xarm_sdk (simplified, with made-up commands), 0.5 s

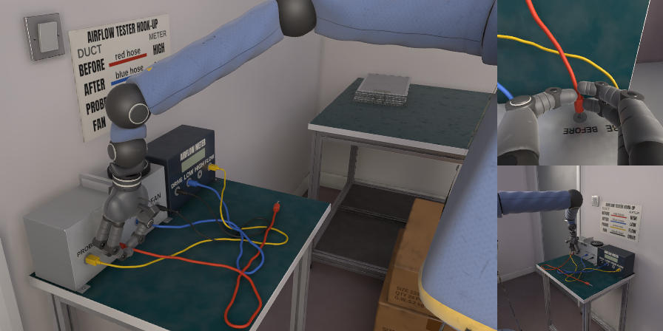R 804 206 54, 12 5 -99, -14 99 3, 3, tips 0 -16 159, 15 4 161, -15 14 161. Camera 16 696 685, 59 -69 -42, -76 -65 1
arm.set_servo_cartesian([803.8, 205.6, 54.2, 178.1, 7.4, -172.2])
arm.set_gripper_position(15)
arm.move_thumb(0.0, -16.0, 158.9)
arm.move_index(15.2, 4.2, 160.7)
arm.move_middle(-15.2, 14.2, 160.6)

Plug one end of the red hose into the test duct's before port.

arm.set_servo_cartesian([817.7, 208.7, 54.1, 178.1, 7.4, -172.2])
arm.set_gripper_position(0)
arm.move_thumb(0.0, -1.5, 150.7)
arm.move_index(15.2, -7.1, 153.2)
arm.move_middle(-15.2, 1.1, 154.3)
